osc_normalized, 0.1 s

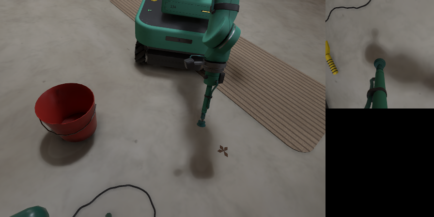R 749 107 166, 39 5 -92, -77 -53 -36, 40. Camera 1112 -60 685, -62 3 -78, -9 99 10

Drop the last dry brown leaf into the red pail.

[0.006, 0.119, -0.051, -0.015, 0.077, 0.043, -1.00]
